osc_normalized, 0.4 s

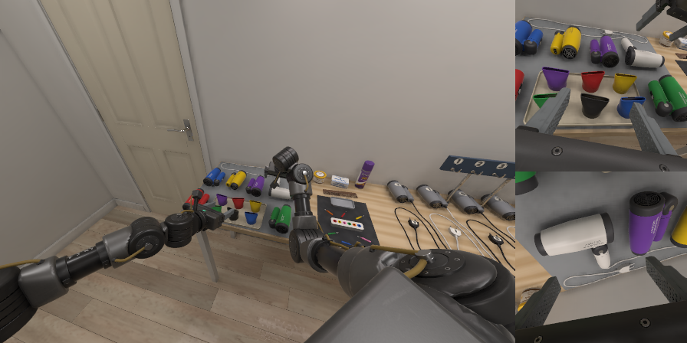R 639 -460 137, 47 -26 -84, 66 74 14, 110. L 596 -157 136, 49 -74 -46, -83 -56 0, 77. Camera 126 -44 643, 70 -41 -58, -50 -86 0

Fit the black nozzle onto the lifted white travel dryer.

[0.153, -0.115, -0.208, 0.012, -0.002, -0.011, -0.03, 0.061, -0.075, -0.208, -0.002, 0.001, 0.016, -0.29]
